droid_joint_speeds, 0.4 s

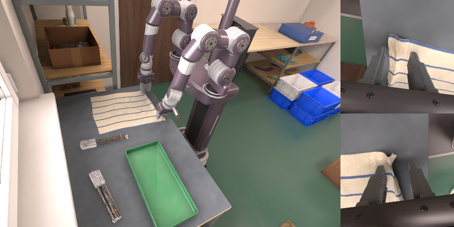R joints -5 4 64 105 43 9 -127, 299 -142 25, 0 11 -99, -100 0 0, 38. L joints -3 -3 76 96 67 22 -151, 302 100 27, 1 -34 -94, 100 1 1, 38. Torso joints 682. Base. Camera 731 767 778, -43 -60 -67, -87 46 15

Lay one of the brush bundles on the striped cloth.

[0.27, 0.12, -0.84, 0.53, -0.65, 0.19, 0.39, 0.60, 0.27, 0.00, -0.65, 0.43, -0.63, 0.17, 0.41, 0.60, 0.000, 0.000, 0.000, 0.000]
